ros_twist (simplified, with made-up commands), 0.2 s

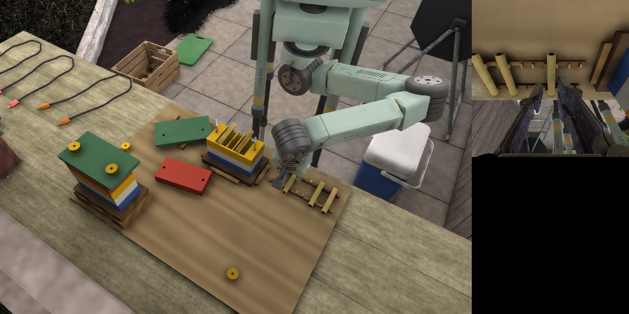R 537 25 70, -32 12 -94, -35 -94 0, 24. Base. Camera 1076 -22 824, -59 -13 -80, -21 98 0

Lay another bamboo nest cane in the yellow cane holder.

twist: {linear: {x: -0.006, y: -0.005, z: -0.028}, angular: {x: 0.00, y: 0.00, z: 0.00}}
gripper: {position: 0.024}
cmd_vel: {linear: {x: 0.000, y: 0.000}, angular: {z: 0.00}}
